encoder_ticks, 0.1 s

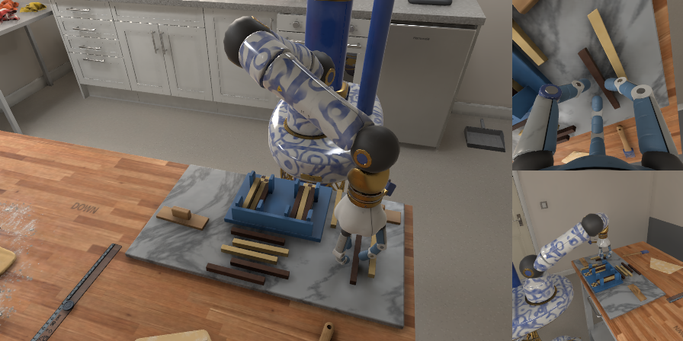R joints -155 -58 -107 98 -59 71 32, 514 166 35, 0 0 -100, 87 49 0, 25, tips 0 -21 146, 18 11 147, -18 10 147. Torso joints 562. Base. Camera 1013 133 625, -74 -24 -63, -29 96 -3
290,1390,827,3157,1381,2860,2414,25,0,-21,146,18,11,147,-18,10,147,562,0,0,2048

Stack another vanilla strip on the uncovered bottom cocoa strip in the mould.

295,1394,851,3151,1386,2884,2345,26,0,-21,146,18,10,147,-19,11,147,562,0,0,2048
